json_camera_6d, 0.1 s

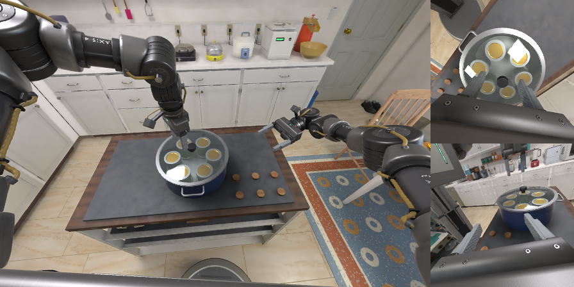R 219 -16 649, -89 44 -12, -41 -67 62, 92. L -132 -13 582, 0 68 73, -60 -59 54, 70. Camera 684, 0 -68 -73
{"right": {"position": [0.219, -0.016, 0.649], "rotation": [-0.191, -0.597, -0.779, -0.412, -0.671, 0.616], "gripper": 0.092}, "left": {"position": [-0.132, -0.013, 0.582], "rotation": [-0.804, 0.435, -0.407, -0.595, -0.591, 0.544], "gripper": 0.070}}

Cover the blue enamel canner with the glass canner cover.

{"done": true}
